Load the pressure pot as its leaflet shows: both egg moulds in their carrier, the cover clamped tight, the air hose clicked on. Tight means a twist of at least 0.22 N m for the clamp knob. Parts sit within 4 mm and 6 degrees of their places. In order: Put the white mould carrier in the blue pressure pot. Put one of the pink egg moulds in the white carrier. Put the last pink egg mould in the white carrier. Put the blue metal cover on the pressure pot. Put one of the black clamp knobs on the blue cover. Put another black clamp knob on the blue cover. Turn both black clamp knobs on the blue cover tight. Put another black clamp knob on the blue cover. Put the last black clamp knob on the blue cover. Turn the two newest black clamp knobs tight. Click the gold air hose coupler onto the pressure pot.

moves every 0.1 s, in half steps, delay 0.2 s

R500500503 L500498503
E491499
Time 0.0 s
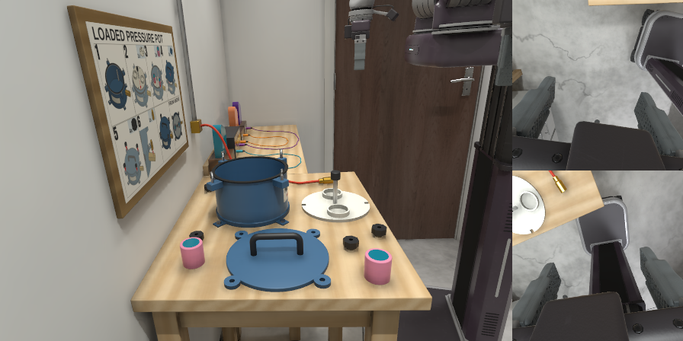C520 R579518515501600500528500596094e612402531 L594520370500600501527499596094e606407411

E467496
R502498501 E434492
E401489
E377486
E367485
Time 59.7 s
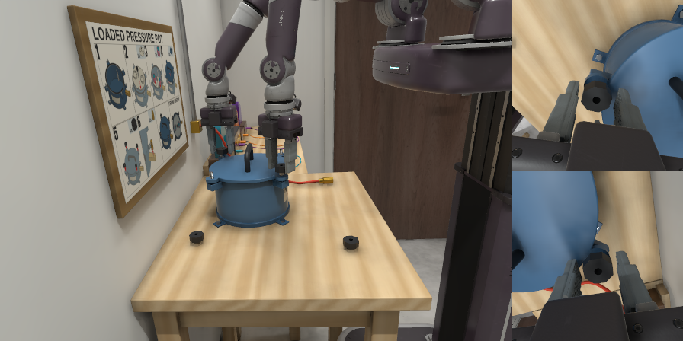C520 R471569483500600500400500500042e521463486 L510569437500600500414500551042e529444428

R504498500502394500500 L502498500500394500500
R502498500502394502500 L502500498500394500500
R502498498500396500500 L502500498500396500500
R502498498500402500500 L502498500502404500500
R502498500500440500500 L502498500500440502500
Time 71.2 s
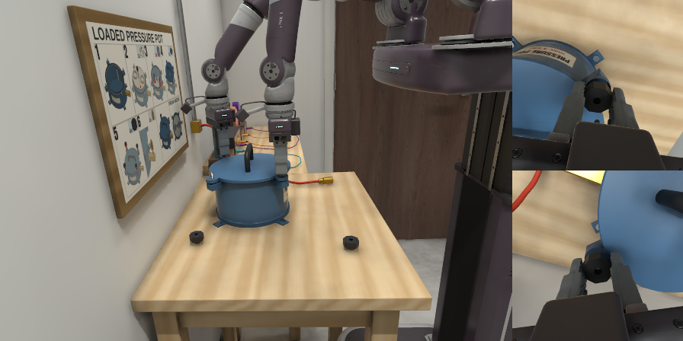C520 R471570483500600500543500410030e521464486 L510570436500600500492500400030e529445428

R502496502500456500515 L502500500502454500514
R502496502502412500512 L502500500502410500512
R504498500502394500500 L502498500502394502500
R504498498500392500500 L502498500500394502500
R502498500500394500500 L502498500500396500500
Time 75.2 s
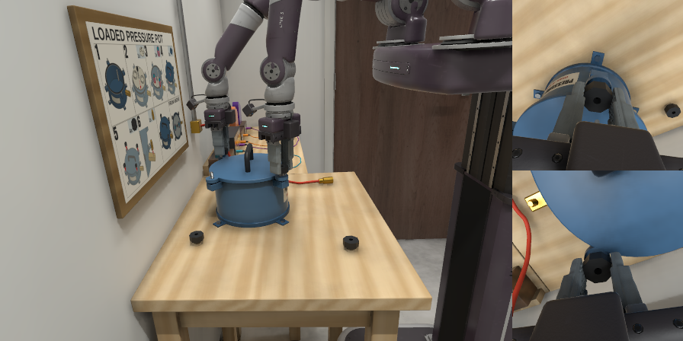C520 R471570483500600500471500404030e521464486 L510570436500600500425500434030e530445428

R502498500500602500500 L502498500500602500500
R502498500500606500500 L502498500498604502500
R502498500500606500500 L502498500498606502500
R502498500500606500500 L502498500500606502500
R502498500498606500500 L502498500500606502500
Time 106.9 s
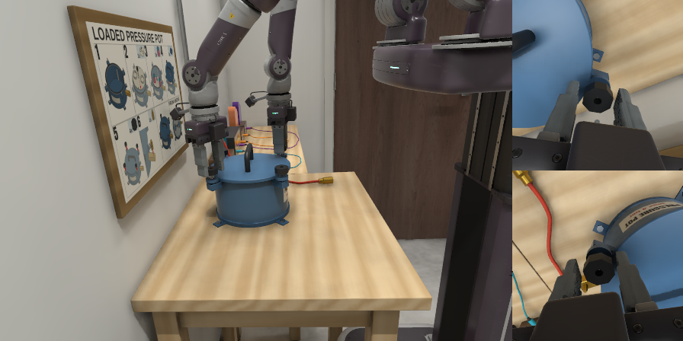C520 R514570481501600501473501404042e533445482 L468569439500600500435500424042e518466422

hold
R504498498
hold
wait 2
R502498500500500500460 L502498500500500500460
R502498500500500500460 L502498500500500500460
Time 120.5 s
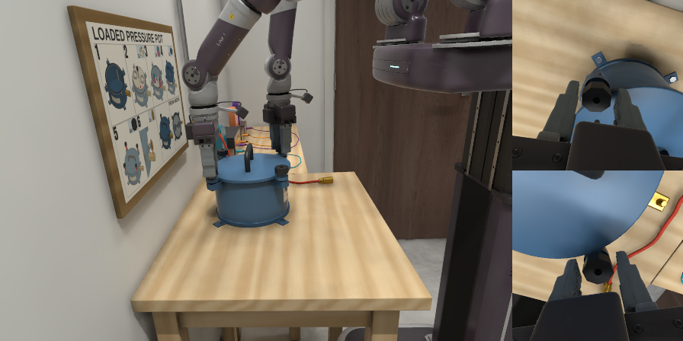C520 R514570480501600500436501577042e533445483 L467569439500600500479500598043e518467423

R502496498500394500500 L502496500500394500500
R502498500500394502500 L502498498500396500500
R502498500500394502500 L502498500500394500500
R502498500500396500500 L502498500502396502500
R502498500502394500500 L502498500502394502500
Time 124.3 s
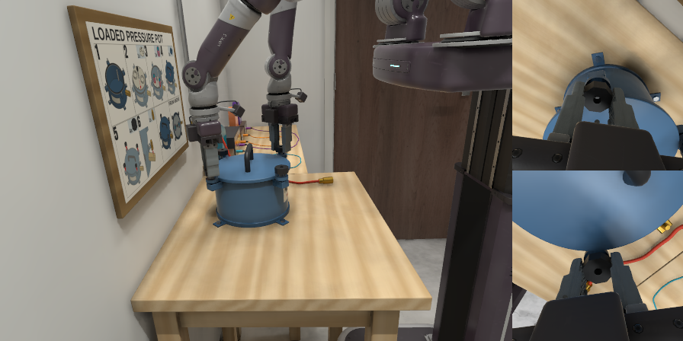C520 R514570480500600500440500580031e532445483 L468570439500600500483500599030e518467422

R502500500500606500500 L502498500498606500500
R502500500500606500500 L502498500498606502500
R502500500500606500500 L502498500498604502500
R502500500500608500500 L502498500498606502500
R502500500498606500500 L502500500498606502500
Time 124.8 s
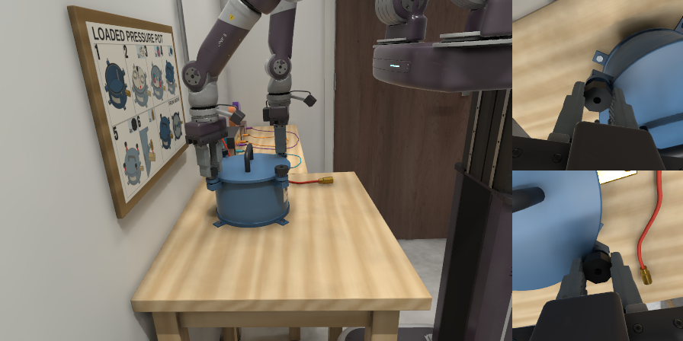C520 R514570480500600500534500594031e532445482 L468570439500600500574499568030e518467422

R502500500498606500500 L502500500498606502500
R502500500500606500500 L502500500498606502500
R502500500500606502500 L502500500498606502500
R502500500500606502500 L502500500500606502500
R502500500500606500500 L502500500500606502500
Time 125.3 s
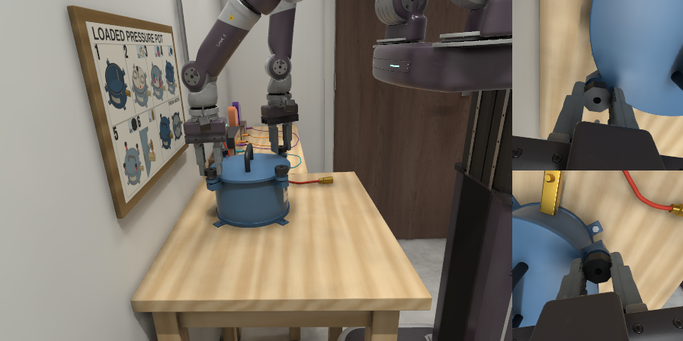C520 R514570480500600500597500523030e532445482 L468570439501600500597499475030e518467422

R502500500500606500500 L502500500500606502500
R502500500500606500500 L502500500500606502500
R502500500500604500500 L502500500500606502500
R502500500500580500500 L502500500500582502500
R502500500500540500500 L502500500500540502500
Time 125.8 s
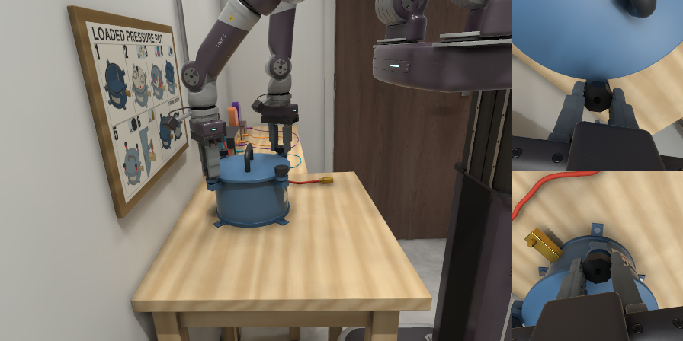C520 R514570480500600500572500430030e532445482 L467570439501600500532500405030e518468422

hold
hold
R502500500500456500514 L502500500500456502515
R502500500500412500512 L502500500500412502512
R502500500500394500500 L502498500500394502500
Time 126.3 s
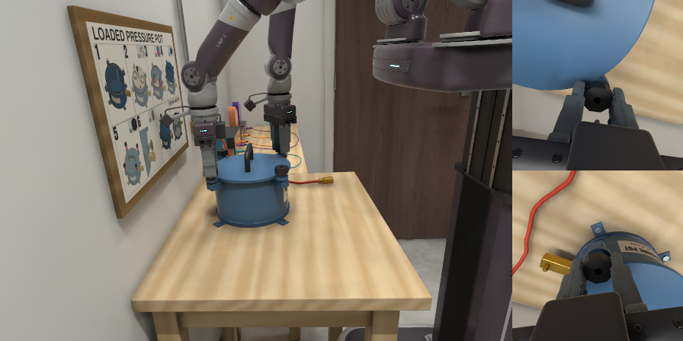C520 R514570480500600500554500416031e532445482 L467570439501600500508500400030e518468422

R502498500500392500500 L502496500502392502500
R502498500500394502500 L502496500502394502500
R502498500500394502500 L502498500500396500500
R502498500500394500500 L502498500500396500500
R502498498502396500500 L502498500500394500500
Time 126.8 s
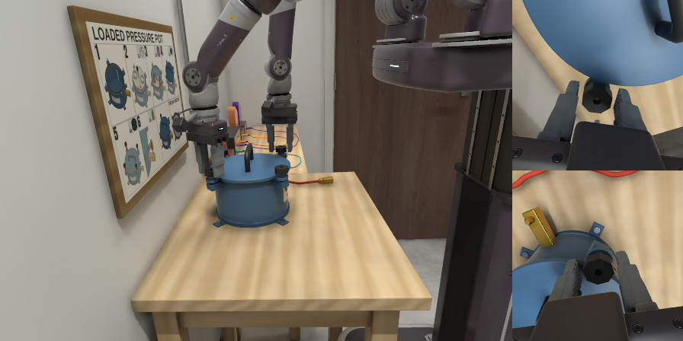C520 R514570480499600500600501498043e532445482 L468570439500600500587500452042e518467422

R502498498502396500500 L502498500502394500500
R502498500500394500500 L502498498502396500500
R502498500500394500500 L502496498500396500500
R502498500500394500500 L502498500500394500500
R502498500500394500500 L502498500502394500500
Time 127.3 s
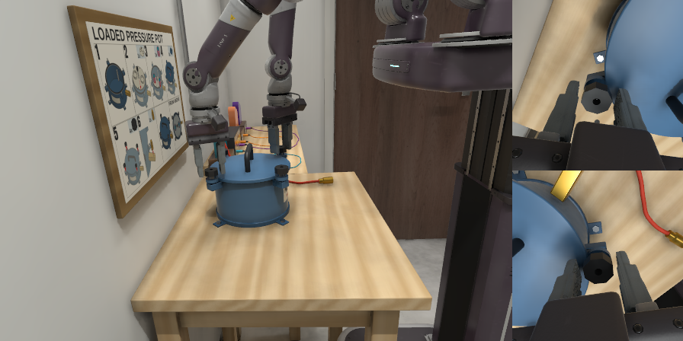C520 R514570480500600500556501583043e532445483 L468570439500600500589500546042e518467422

R502498500502394500500 L502498500502394500500
R502498498502394500500 L502498500502396500500
R502498498500394500500 L502498498502396500500
R502500500500394500500 L502498498500396500500
R502500500500396500500 L504498500500396500500
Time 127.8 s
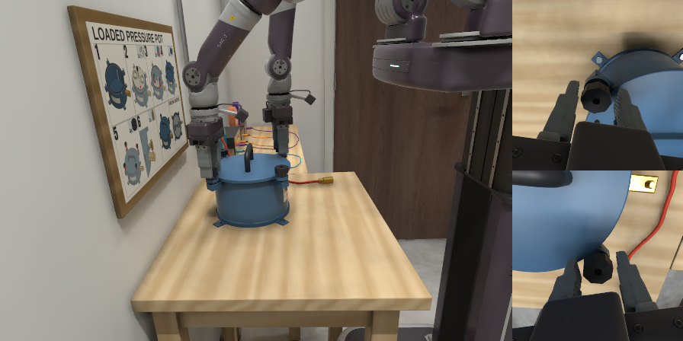C520 R514570480500600499452501588043e532445483 L467570439500600500500500600042e518467422

R504498500500396500500 L504498500502394500500
R502498500500394500500 L502498500502394500500
R502498500502394502500 L502498500500394500500
R502498500502394502500 L502498500500394500500
R502498500500394500500 L502498498502396500500
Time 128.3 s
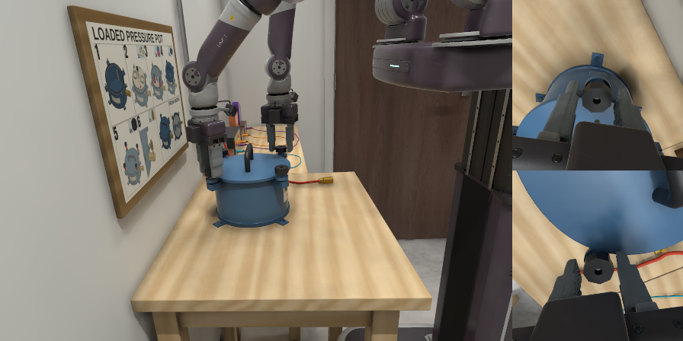C520 R514570480501600500402501518043e532445482 L467570439500600500422500563042e518468423

R502498500500394500500 L502498498502396500500
R502498500500396500500 L502498500500396500500
R502498500500396500500 L504498500500396502500
R502498500500394500500 L504498500500394502500
R502498500500400500500 L502498500500400500500
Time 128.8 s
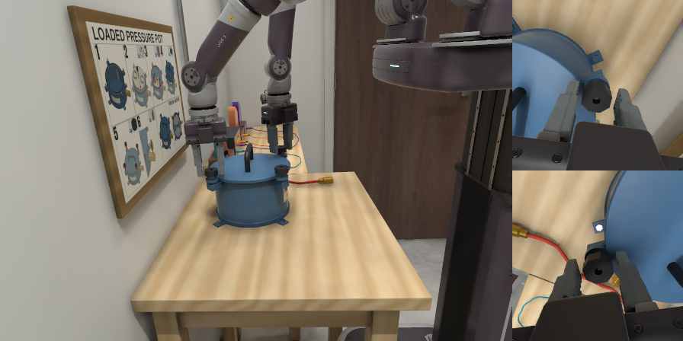C520 R514570480501600500431501428043e532445482 L467570439501600500405501470042e518468422

R502500498500438502500 L502498500500440500500
L502498500500480500500
R502498500500498500500
hold
hold
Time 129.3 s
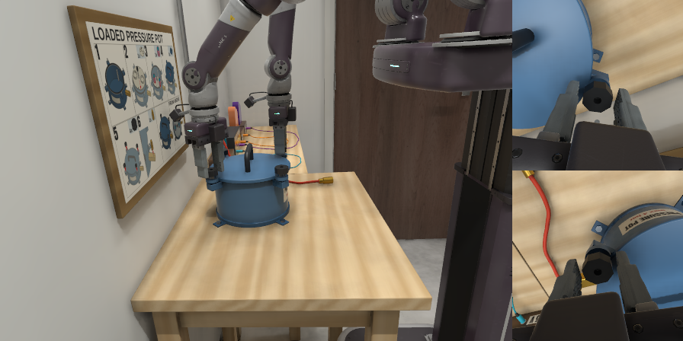C520 R514570480500600500482500402043e532445482 L467570439501600500437500423042e518468422

R502498500500500500460 L502498498500500502460
R502498500500500500460 L502498498500500500460
R502498500500500500468 L504498500500500500469
R504498500
R504498500500508500500 L504498500500506500500
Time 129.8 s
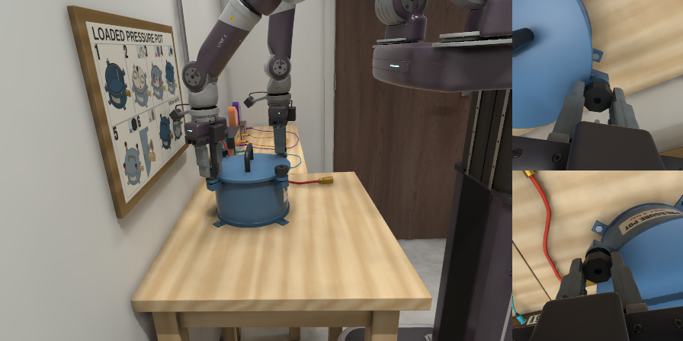C520 R514570480501600500482500402031e532445482 L467570439500600500436500423030e518468422

R504498500500544500500 L504498500500540500500
R504498500500582500500 L504498500500576500500
R504498500500600500500 L504498500500592500500
R504498500500604500500 L502498498500596500500
R502498498500604500500 L502498498500596500500
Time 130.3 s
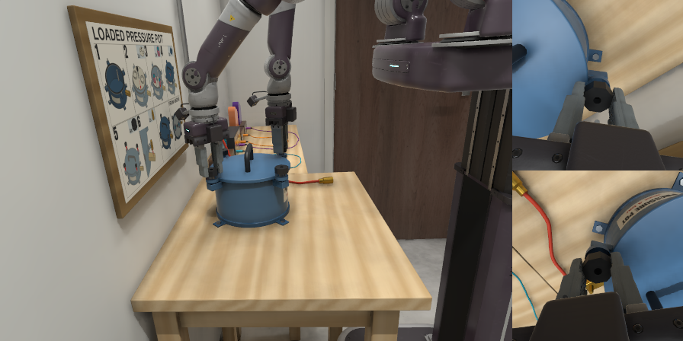C520 R514570480501600500444500417031e532445482 L467570439500600500412500452030e518467422

R502498498500602500500 L502498498498596500500
R502498498500602500500 L502498498498596500500
R502498498500604500500 L502498498498596500500
R502498498500604500500 L502498498498596500500
R502498498500604500500 L502498498498596502500
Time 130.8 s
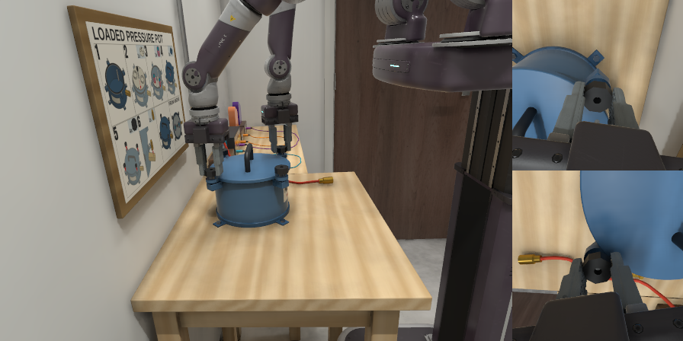C520 R514570480501600500400501499031e532445482 L468570439500600500408500539030e518468422

R502498498500604500500 L502498498498596502500
R502498498500604500500 L500498498498594502500
R502498498500604500500 L500498498498594502500
R502498498498604500500 L500498500498596502500
R502498498498602500500 L500498500498596502500
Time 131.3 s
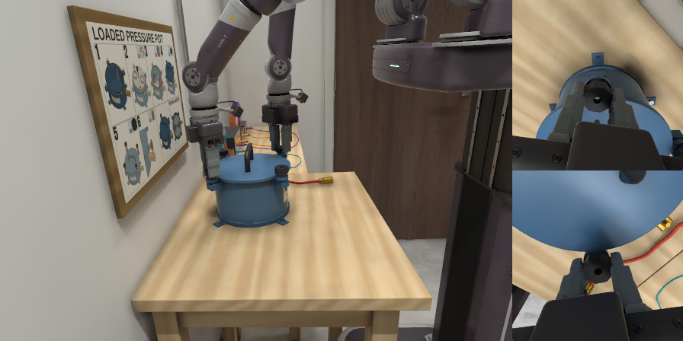C520 R514570480500600500444500583031e532445482 L468570439501600500473500596030e518468422

R500498500498604500500 L500498500498596502500
R500498500498604500500 L500498500498596502500
R500498500498604500500e502500502 L500498500498596502500
R500498500500604502500 L500498500498596502500
R500498500500604502500 L500498500498596504500
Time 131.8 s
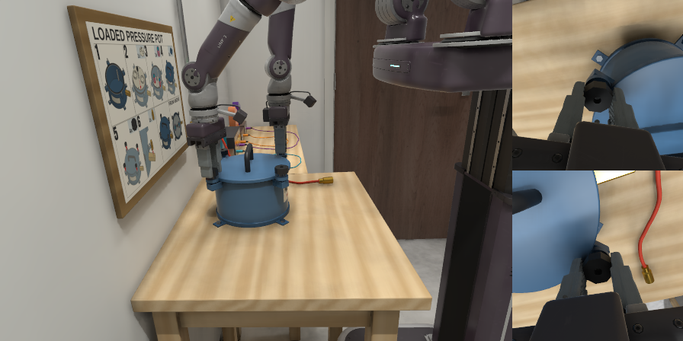C520 R514570480501600500536500593031e531445482 L468570439501600500559499581030e518468422

R500498500498604502500 L500498500500596504500
R500498500498602502500 L502498500500594504500
R502498500500604502500 L502498500500594504500
R502498500500604502500 L502498500500596504500
R502498500500602502500 L502498500500596504500
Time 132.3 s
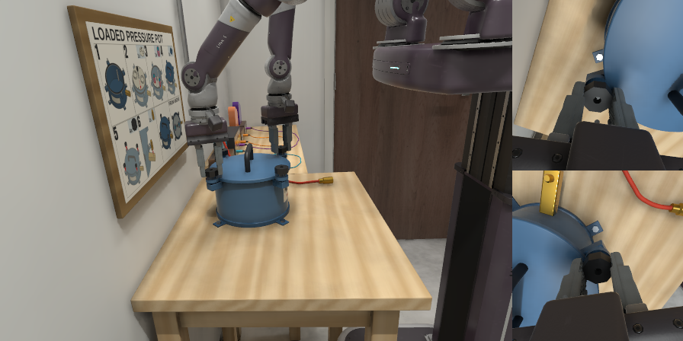C520 R514570480500600500597500522030e531445482 L468570439501600500600499504030e518468422

R502498500500602502500 L502498500500596504500
R502498500500604502500 L502498500500596502500
R502498500500598502500 L502498500500590502500
R502498500500562500500 L502498500500556502500
L504498500500522502500
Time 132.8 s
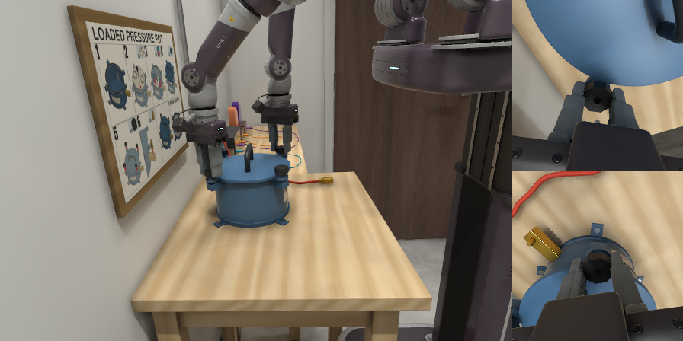C520 R514570480500600500574500433030e531445482 L467570439501600500566499425030e518468422

hold
hold
R502498500500506502515 L504496500502506500515
R502496500500506502512 L504496500502506500512
hold
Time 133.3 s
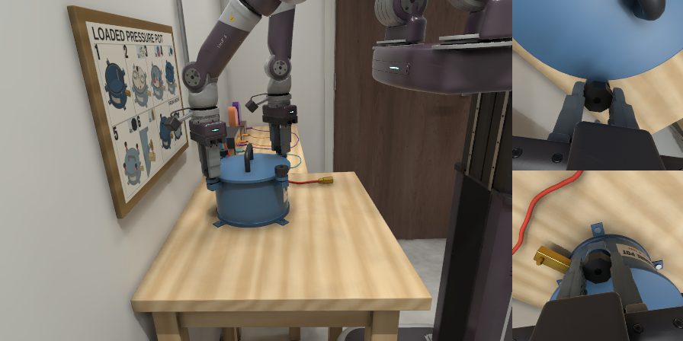C520 R514570480500600500562500422031e531445482 L467570439500600500554500416036e519468422

R502498500500494500500 L502492498
R502498500500456500500 L504464494
R502498500502416500500 L507438488500498500500
R502498500502396500500 L514442471500484500500
R504498498500392500500 L521464453500470500500
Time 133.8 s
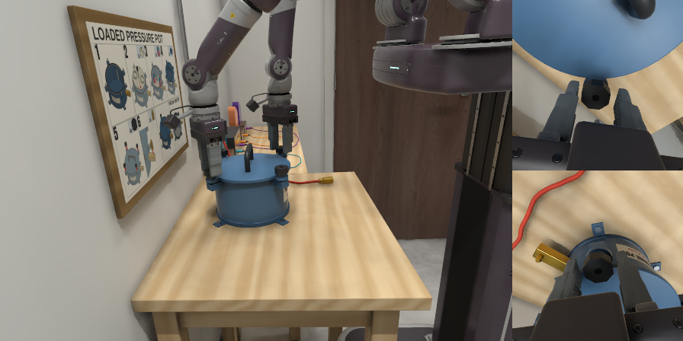C520 R514570480500600500577500436043e532444482 L468565438500600501553501415042e520461421

R502498498500392500500 L525482442500464500500
R502494500500400500500 L526496440500462498500
R502466500500438500500 L524502440500460498500
R502436500500474498500 L524500440498460500500
R506424500500482492500 L528500440498460500500
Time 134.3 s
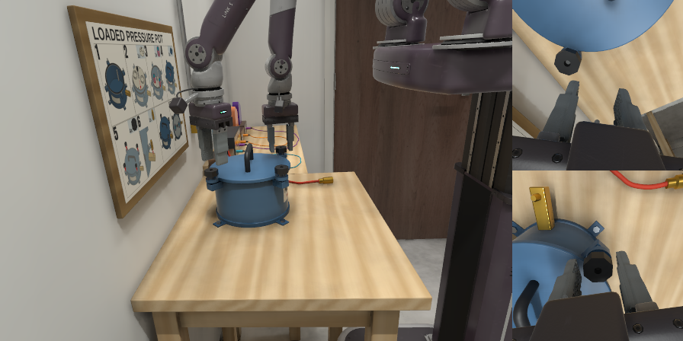C520 R514569480500600500597500525043e532442483 L473559425500600501575501434042e521451413

R514430503499474484500 L527500444500462500500
R529448512497468480500 L521502453500468498500
R541470520497468480500 L516502463500476498500
R547504523495468480500e504494508 L509500481498486500500e491492490
R550534525493468480503 L504498494498496500500
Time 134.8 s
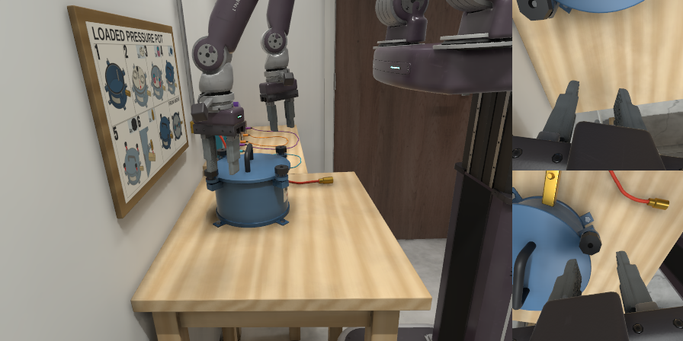C520 R518552482510599499587491548043e539430485 L479560411500600501593500462042e523447405

R547548523493468480500
R545552521493468480500 L502498502
R545550519491468481500
R543550519489468483500
R543550519487468483500
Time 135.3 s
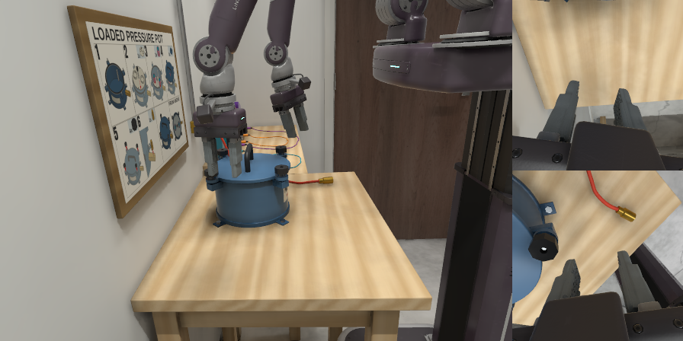C520 R530562488529596498566482573046e532442490 L479560409500600500594500466042e522446405

R545550519487468483503
R543550519487470483500
R541550520485470483500
R541550520483470483500
R543550519483472485500
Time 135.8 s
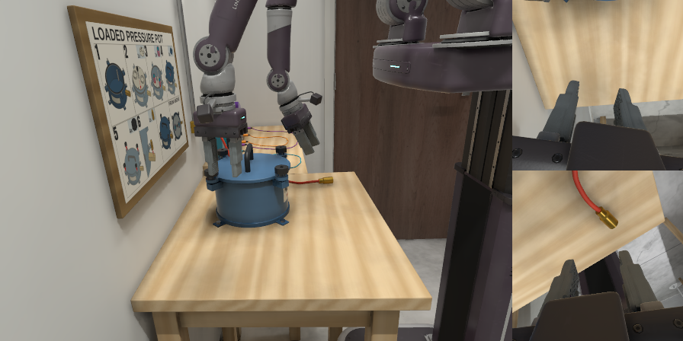C520 R541576493546589497538484591049e526458495 L480560409500600500594500465042e522446405

R541550520483472485500
R539550518483472485500
R527544510485478487500
R514534505487484491500
R506518502494492494500
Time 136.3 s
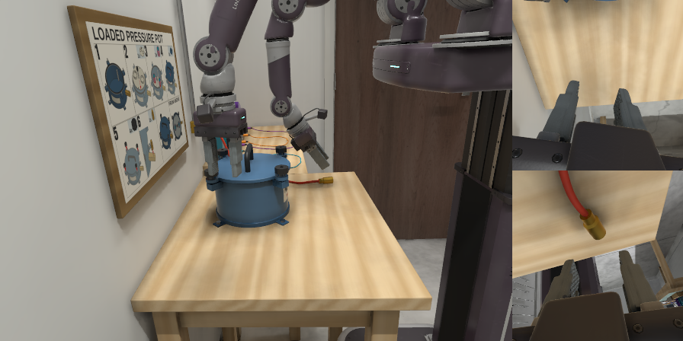C520 R552591498560580496511496599049e524477499 L480560410500600500594500465042e522446405

hold
hold
hold
R500516500500498502500
R498534498502498502494
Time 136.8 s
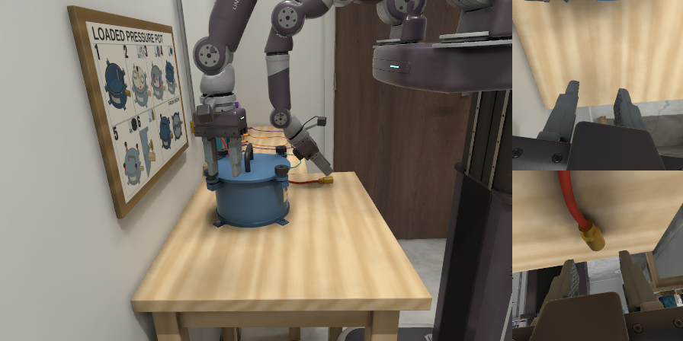C520 R553594498563577496506500600049e524480500 L480560409500600500594500465042e522446405

R498536498502498502500
R500530500
R502518500
R502508500
hold
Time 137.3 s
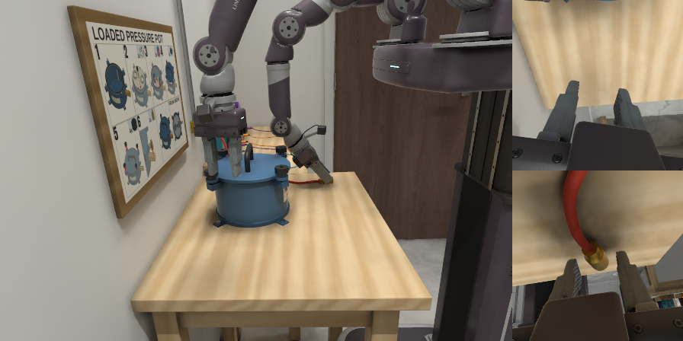C520 R552602498563578498504499600043e524488499 L480560409500600500594500465042e522446405

hold
R502498500500500500460
R502498500500500500460
R502498500500500500469
hold
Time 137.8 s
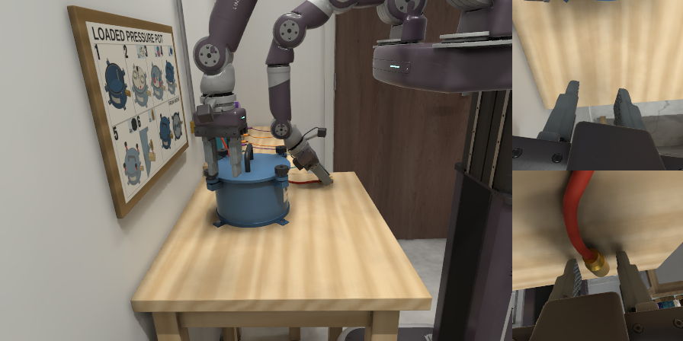C520 R552602498563578498504500600021e524489499 L480560409500600500594500465042e522446405

hold
hold
R498484498499500510500
R490472499497498520500
R478470501498496528500
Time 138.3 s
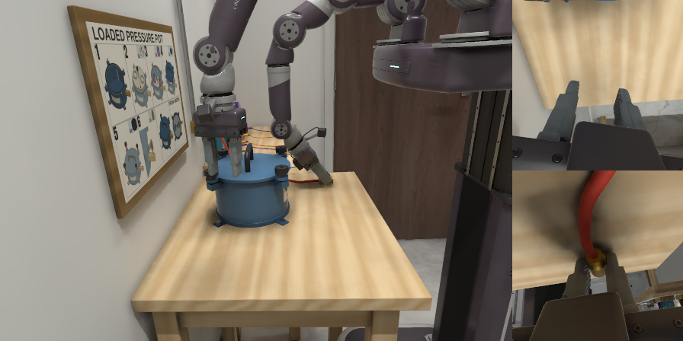C520 R552602498562578498504500600021e524486499 L480560410500600500594500465042e522446405

R466472502498496534500
R460474500498494536500
R456478501498494536500
R456478501500494536500
R454478503500494536500
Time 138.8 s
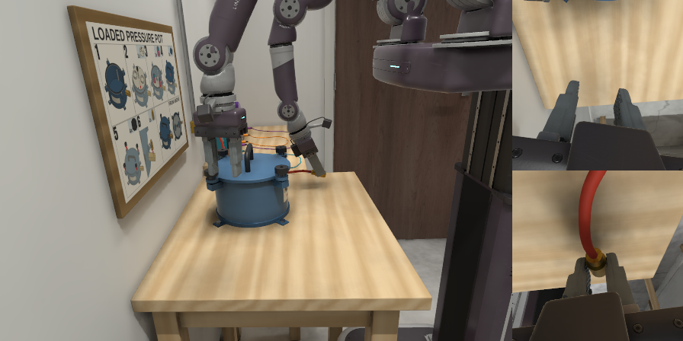C520 R544595498536593498500502600021e526471499 L480560409500600500594500465042e522446405

R454478501500494536500
R452476501500494536500e554472495 Le496502500
R448476501502492536500e583480489 Le494500500
R448474503504490538500e593490486 Le494500500
R450474501504490536500e583496489 Le494500500
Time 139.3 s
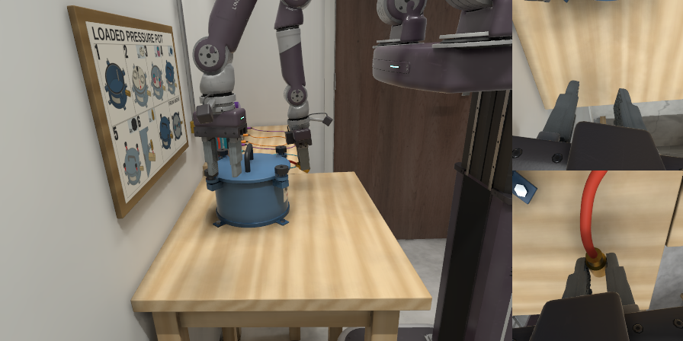C520 R530590499503600499493501600021e538462498 L480560410500600500594500465042e521446405

R446476501504492536500
R444476503506492536500e520496495
R446476503506490536500
R450480503500488534500
R456482499492486531500
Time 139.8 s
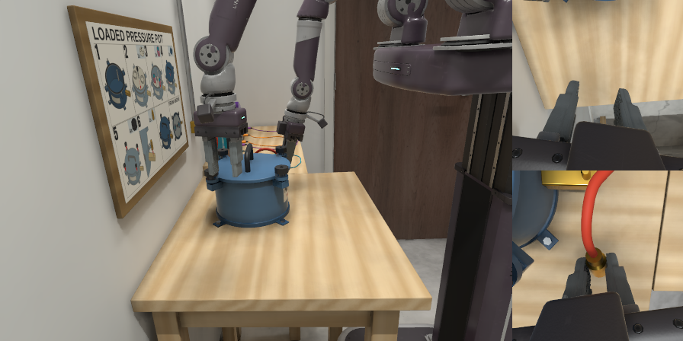C520 R515583500471596503485493599021e550461496 L480559409500600500594500465042e520445405

R460482496486484529500
R464484494484482529500
R462486494484482529500
R462486494484482529500e478524541
R464488494484482529500
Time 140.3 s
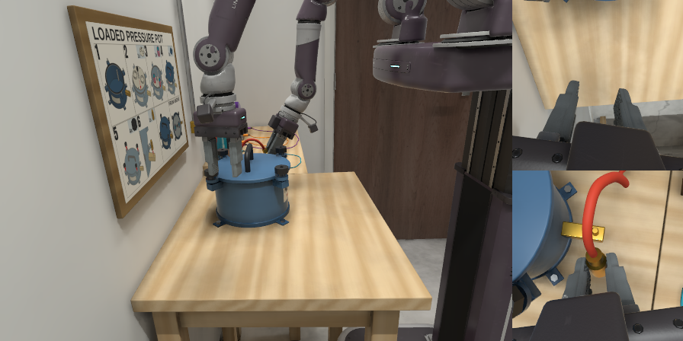C520 R502579499446583488473496596021e549464503 L480560410500600500594500465042e520445405

R468492496484484529500
R480500497486488527500
R494508496489490521500
R500508498
hold
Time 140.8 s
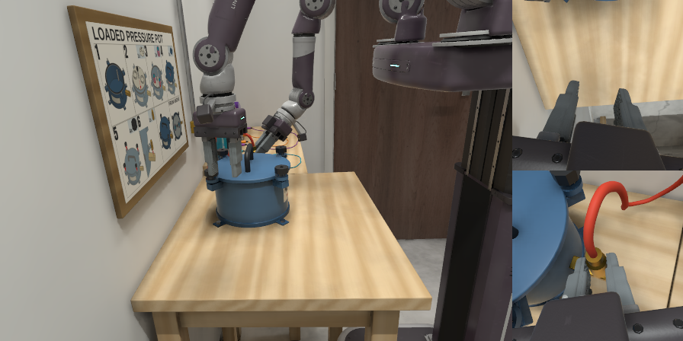C520 R494578498431565469460500592021e546473512 L480560410500600500594500465042e520445405

R502498500
R504498500500500502500
R502498500
hold
hold
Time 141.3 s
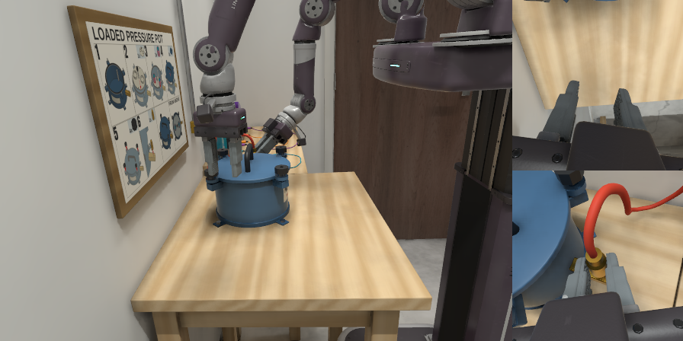C520 R494579498429563467458500591021e546475512 L480560409500600500594500465042e520445405

hold
R502500498
R502504496
R500510496502502502500
R500516498
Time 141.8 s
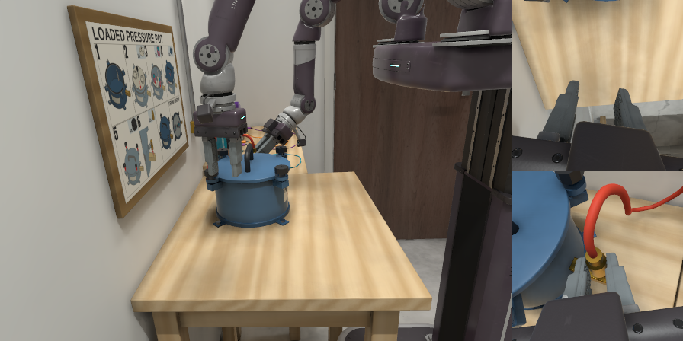C520 R494580497429563467458500591021e546475512 L480560410500600500594500465042e520445405

R502518500
R504518500
R504518500
R502516500
R502516500
